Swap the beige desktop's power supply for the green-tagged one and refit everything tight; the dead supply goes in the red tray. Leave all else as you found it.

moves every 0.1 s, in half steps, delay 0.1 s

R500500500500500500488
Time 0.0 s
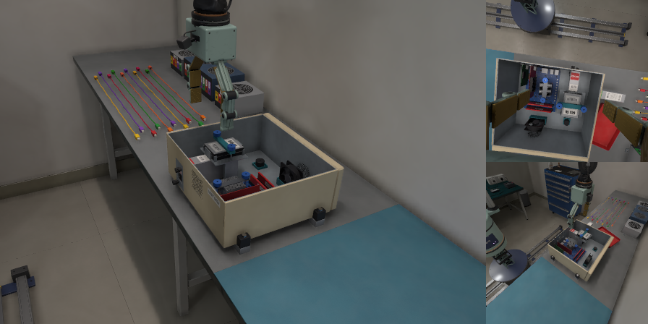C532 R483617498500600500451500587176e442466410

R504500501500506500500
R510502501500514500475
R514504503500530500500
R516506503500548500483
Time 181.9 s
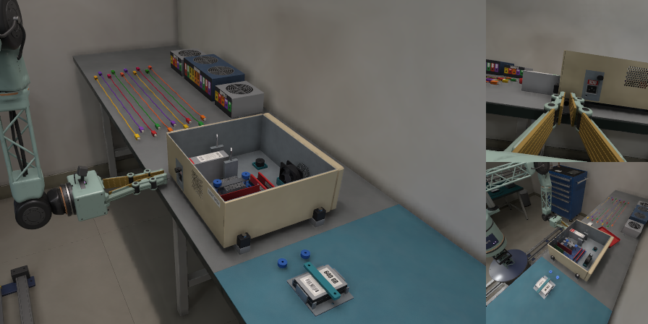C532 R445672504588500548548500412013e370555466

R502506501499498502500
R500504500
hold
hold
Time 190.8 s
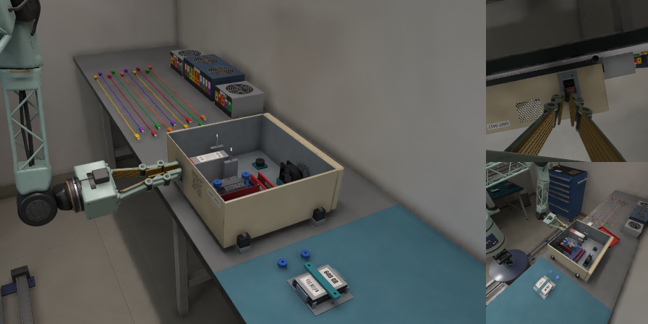C532 R458655488587500549453474584013e383538464

R500500500454500473500
R500500500481500489500
hold
hold
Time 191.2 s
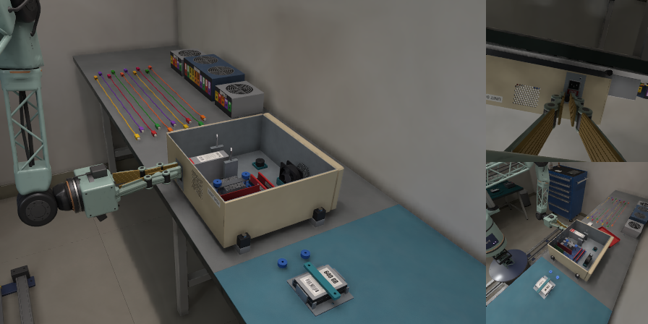C532 R458655487587500549451505587013e383539464

R500500500530500517510
R500500500560500534506
R500500500571500540500
R500500500569500539500
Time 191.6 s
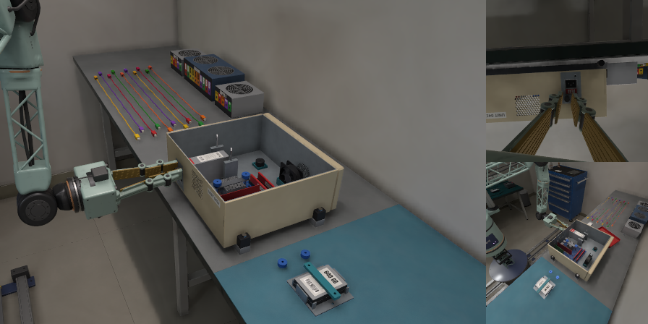C532 R458655487587500549453473584023e383538464

R500500500569500539500
R500500500571498540500
R500500500571500540500
R500500500569500539500
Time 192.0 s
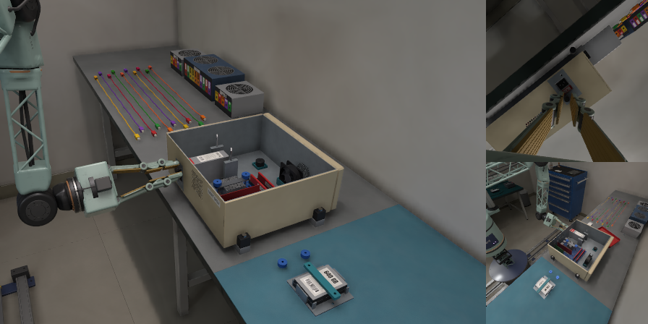C532 R458655487587500549469423556019e383538464

R500500500569500539500
R500500500569500539500
R500500500571500540500
R500500500571500540500
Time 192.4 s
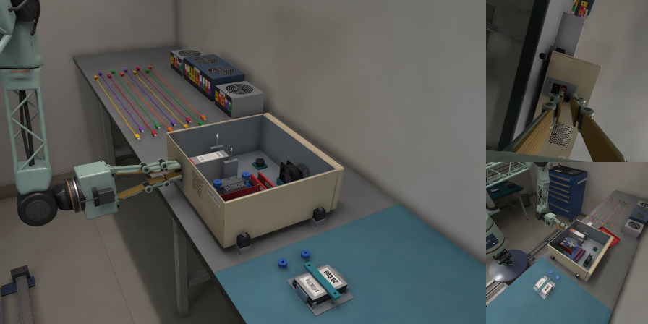C532 R458655488587500549496400508019e383538464

R500500500569500539500
R500500500569500539500
R500500500569500539500
R500500500569500539500
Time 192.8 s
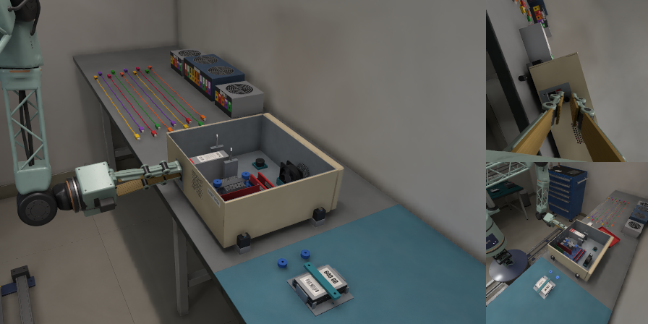C532 R458655488587500549524413457019e383538464

R500500500569500539500
R500500500571500540500
R500500500571500540500
R500500500569500539500
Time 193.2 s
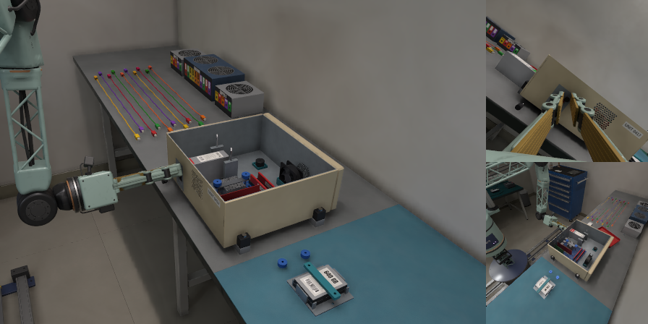C532 R458655488587500549544457421019e383538464

R500500500569500539500
R500500500569500539500
R500500500571500540500
R500500500571500540500
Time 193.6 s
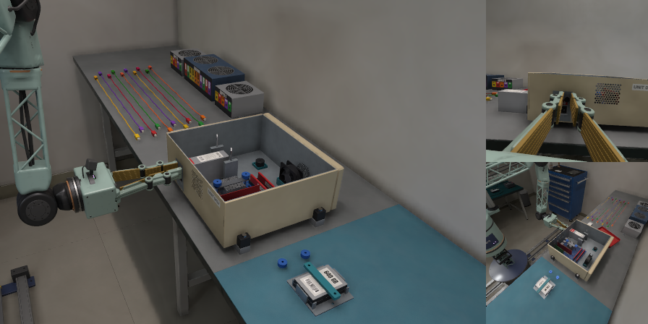C532 R458655488587500549548516414019e383538464

R500500500569500539500
R500500500569500539500
R500500500569500539500
R500500500569500539500
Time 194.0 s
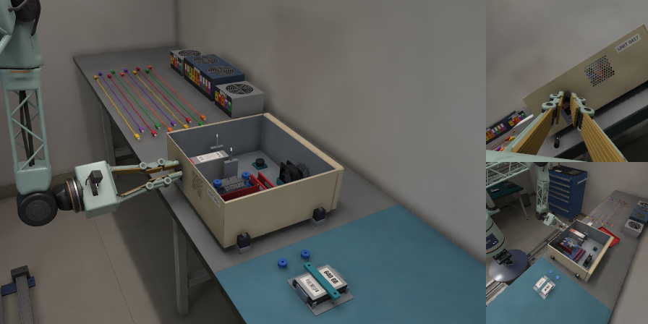C532 R458655488587500549535569437019e383538464

R500500500569500539500
R500500500571500540500
R500500500571500540500
R500500500569500539500
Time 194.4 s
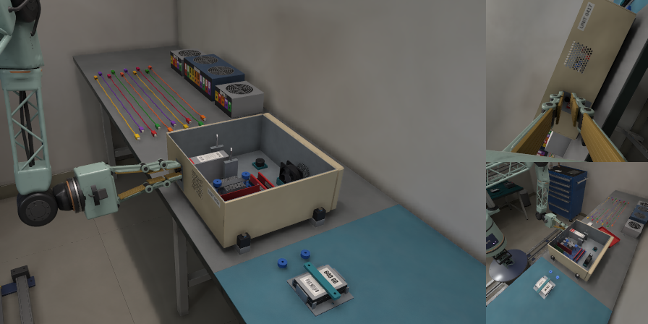C532 R458655488587500549510598483019e383539464

R500500500569500539500
R500500500569500539500
R500500500569500539500
R500500500568500541500
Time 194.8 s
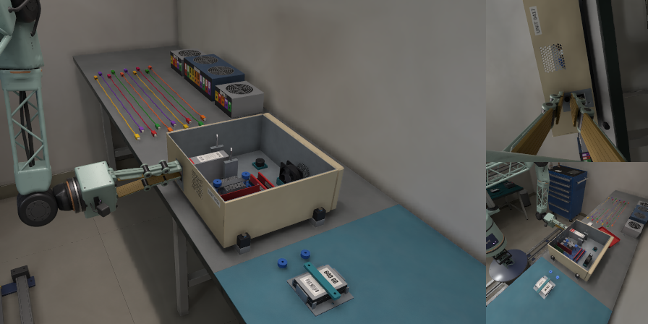C532 R458655488587500549481592534019e383539464

R500500500570500542500
R500500500571500540500
R500502500566500536490
R500500500521500512500
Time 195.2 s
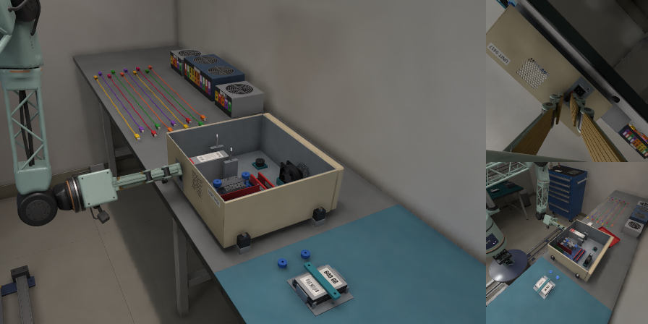C532 R458655488587500549459553574019e383538464

R500500500466500482500
R500500500436500465500
R500500500429500460500
R500500500429500460494
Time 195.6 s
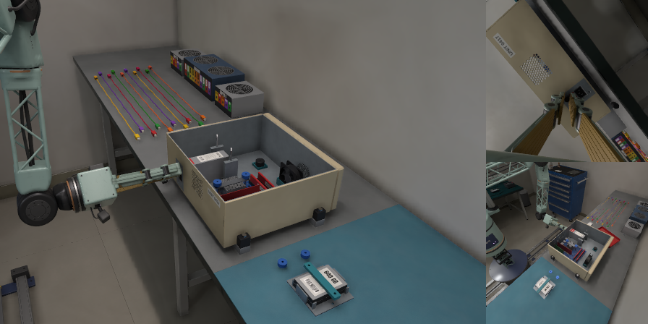C532 R458655488587500549467574558013e383538464

R500500500429500460500
R500500500429500460500
R500500500429500460500
R500500500431500461500
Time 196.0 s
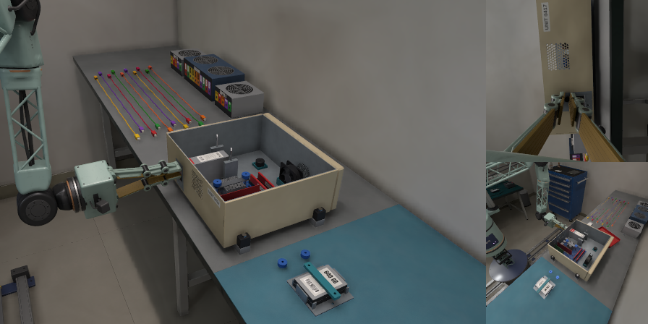C532 R458655488587500549494599510013e383538464

R500500500431500461500
R500500500431500461500
R500500500431500461500
R500500500429500460500
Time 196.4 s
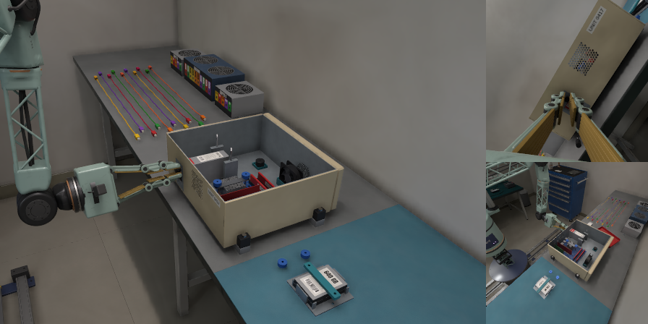C532 R458655487587500549522589460013e383538464

R500500500429500460500
R500500500431500461500
R500500500431500461500
R500500500431500461500
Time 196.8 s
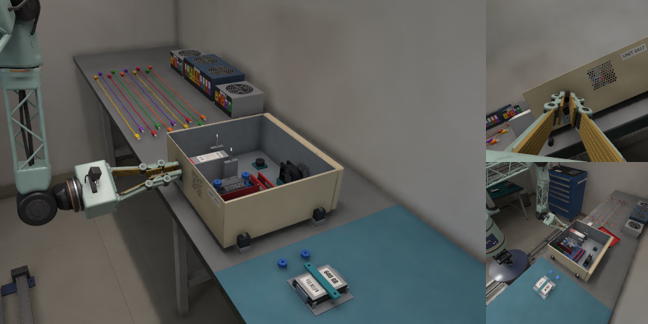C532 R458655487587500549545540420013e383538464

R500500500431500461500
R500500500429500460500
R500500500429500460500
R500500500431500461500
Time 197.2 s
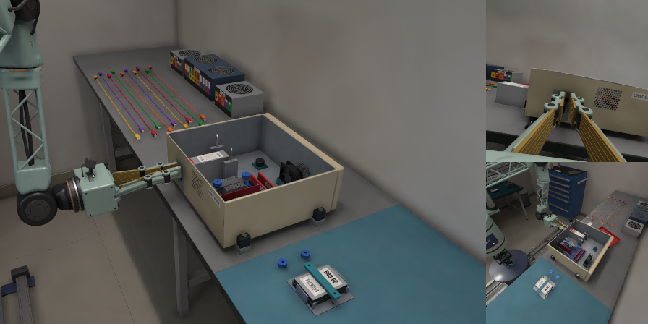C532 R458655487587500549548487413013e383538464

R500500500431500461500
R500500500429500460500
R500500500429500460500
R500500500431500461500
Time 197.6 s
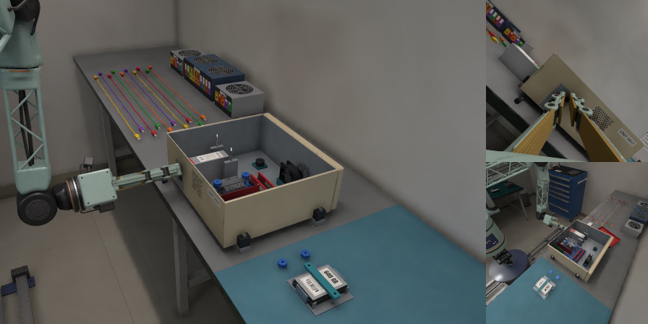C532 R458655487587500549536433435013e383538464

R500500500431500461500
R500500500431500461500
R500500500429500460500
R500500500429500460500
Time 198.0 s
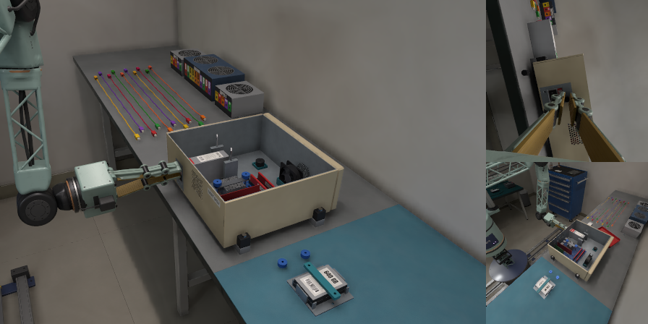C532 R458655487587500549511403479013e383538464

R500500500431500461500
R500500500431500461500
R500500500431500461500
R500500500429500460500
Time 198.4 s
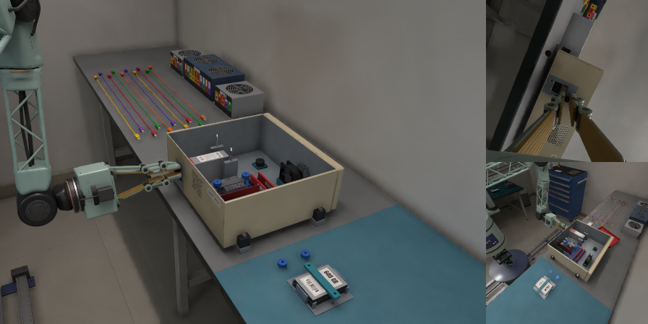C532 R458655487587500549482407531013e383539464

R500500500429500460500
R500500500431500461500
R500500500431500461500
R500500500429500460500
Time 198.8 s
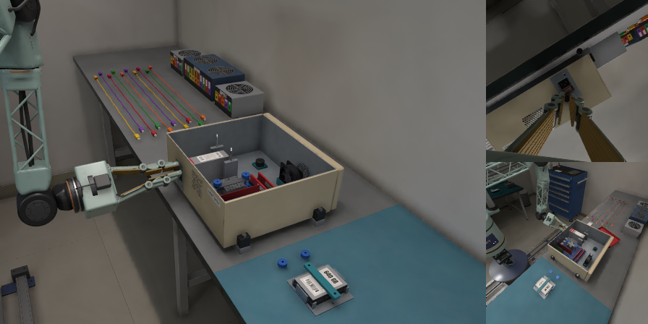C532 R458655487587500549460444572013e383539464

R500500500431500461500
R500500500431500461500
R500500500449500471500
R500500500477500488500
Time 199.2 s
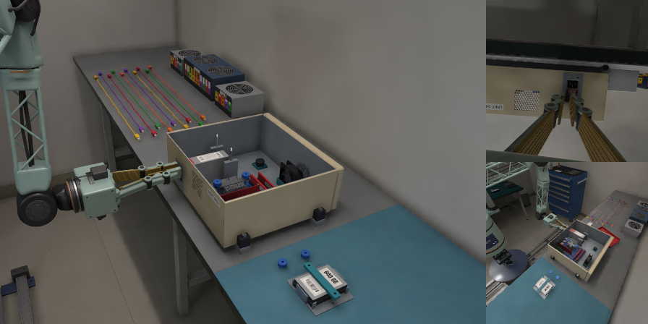C532 R458655487587500549451499587013e383539464

hold
R500500500500500500500
R500500500500500500510
R500500500518500510506
R500500500546500527500
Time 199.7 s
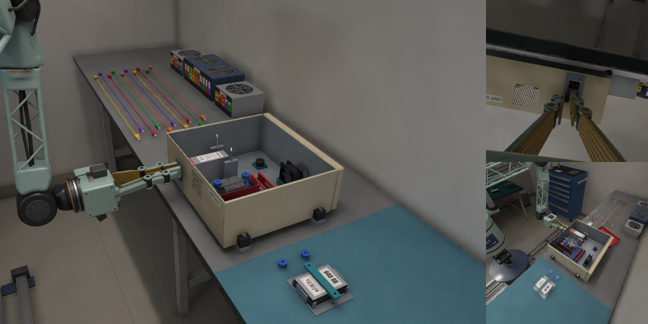C532 R458655487587500549451503587013e383538464

R500500500566500536500
R500500500571500540500
R500500500571500540500
R500500500569500539500
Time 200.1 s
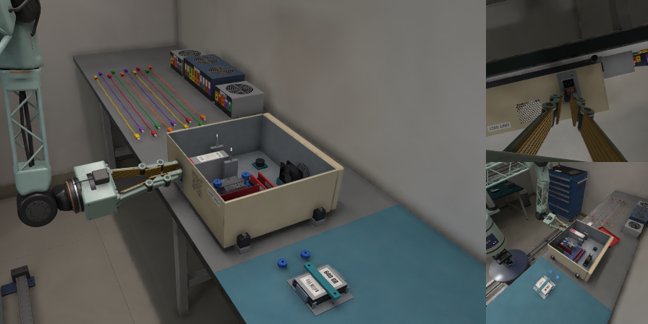C532 R458655487587500549455457579019e383539464

R500502500569500539500
R500500500569500539500
R500500500569500539500
R500500500569500539500
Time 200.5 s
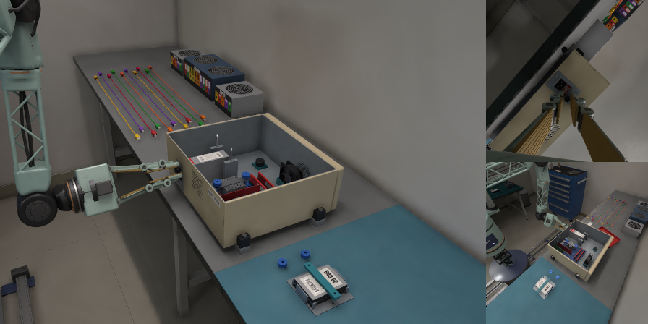C532 R458655487587500549475414544019e383539464

R500500500571500540500
R500500500571500540500
R500500500569500539500
R500500500569500539500
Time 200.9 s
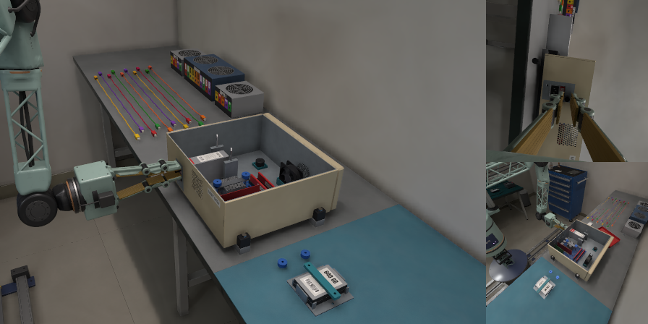C532 R458655487587500549504400493019e383539464

R500500500569500539500
R500500500569500539500
R500500500571500540500
R500500500571500540500
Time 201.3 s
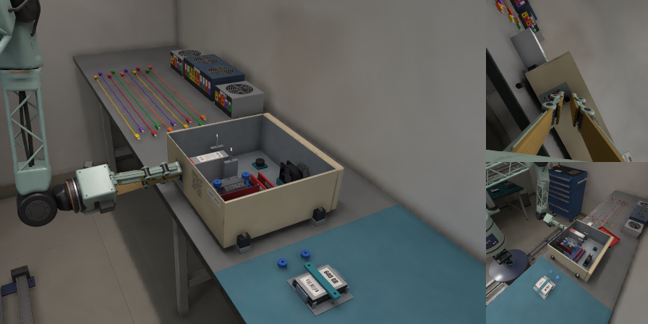C532 R458655487587500549530422445019e383539464

R500500500569500539500
R500500500569500539500
R500500500569500539500
R500500500571500540500
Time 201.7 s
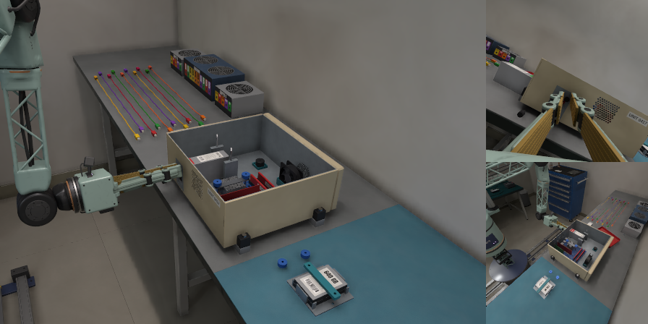C532 R458655487587500549547472416019e383539464

R500500500571500540500
R500500500569500539500
R500500500569500539500
R500500500569500539500
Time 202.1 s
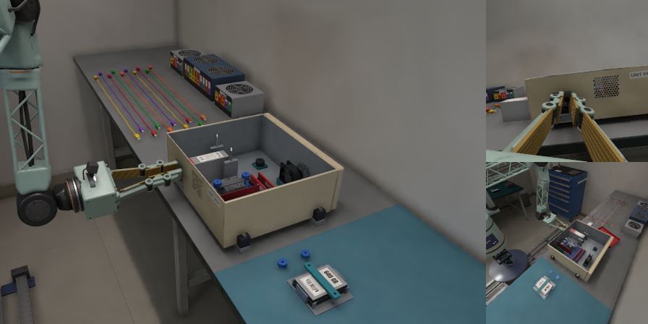C532 R458655487587500549546532417019e383539464

R500500500569500539500
R500500500569500539500
R500500500571500540500
R500500500571500540500
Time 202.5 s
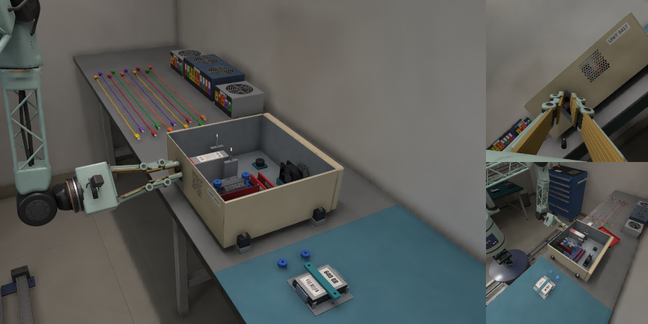C532 R458655487587500549529580448019e383538464

R500500500569500539500
R500500500569500539500
R500500500569500539500
R500500500569500539500
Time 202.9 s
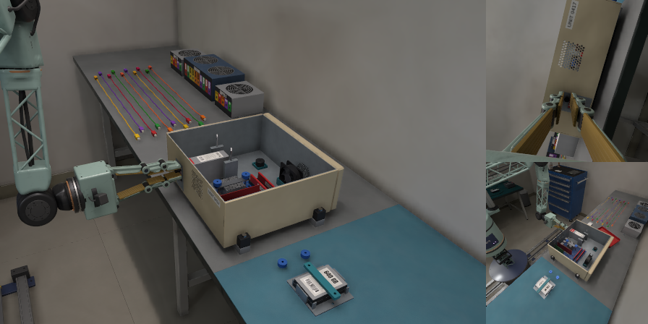C532 R458655487587500549502600497019e383538464

R500500500571500540500
R500500500571500540500
R500500500569500539500
R500500500569500539500
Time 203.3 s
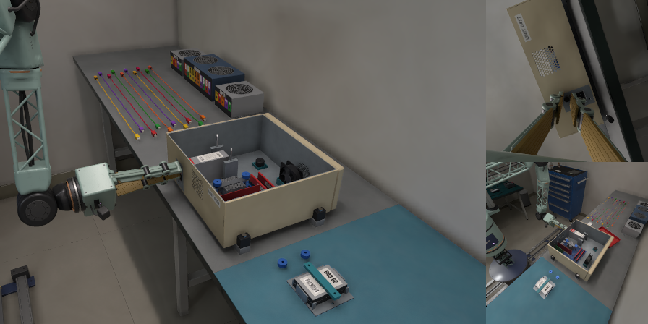C532 R458655487587500549474584547019e383539464

R500500500569500539500
R500500500544500526490
R500500500487500493500
R500500500446500468500
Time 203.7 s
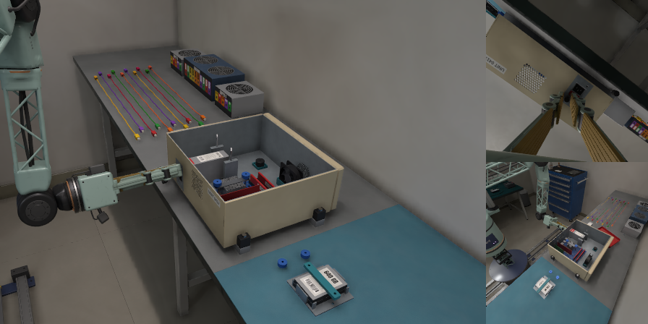C532 R458655487587500549457546577019e383538464

R500500500431500461500
R500500500429500460500
R500500500429500460500
R500500500429500460494
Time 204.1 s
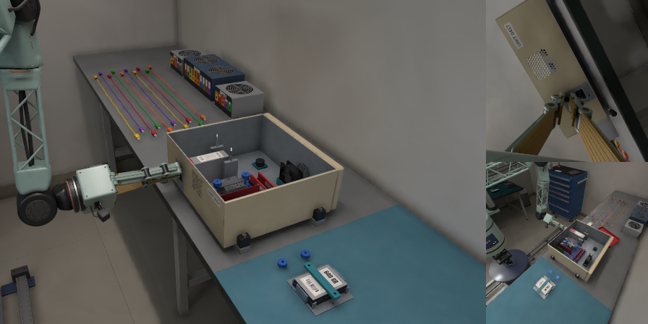C532 R458655487587500549474584547013e383538464

R500500500429500460500
R500500500429500460500
R500500500431500461500
R500500500431500461500
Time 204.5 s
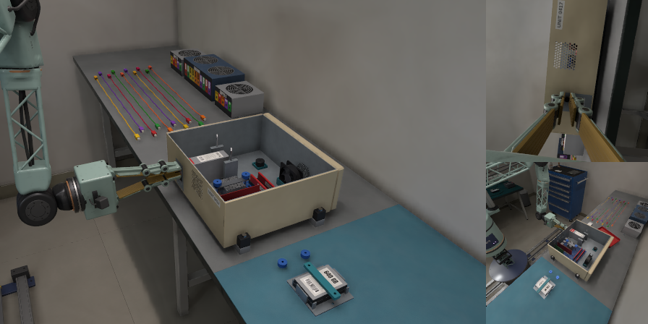C532 R458655487587500549502600496013e383538464

R500500500431500461500
R500500500429500460500
R500500500429500460500
R500500500431500461500
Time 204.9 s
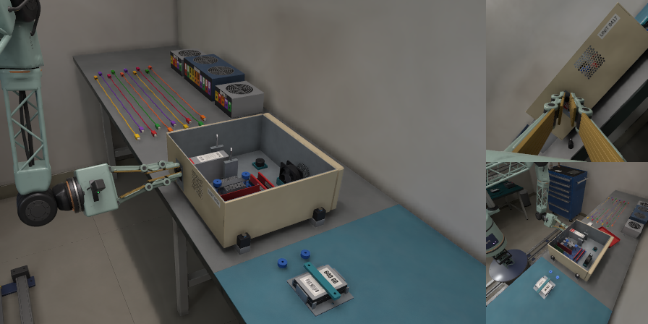C532 R458655487587500549530580447013e383538464

R500500500431500461500
R500500500431500461500
R500500500431500461500
R500500500431500461500
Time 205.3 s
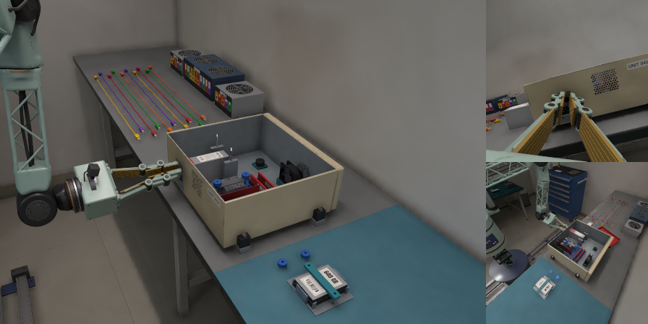C532 R458655487587500549547531417013e383538464

R500500500429502460500
R500500500429502460500
R500500500431500461500
R500500500431498461500
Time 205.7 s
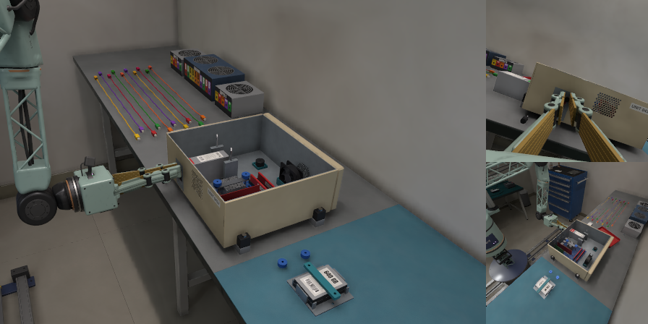C532 R458655487588500548546471416013e382538464

R500500500429500460500
R500500500430502458500
R500500500431500461500
R500500500431498461500
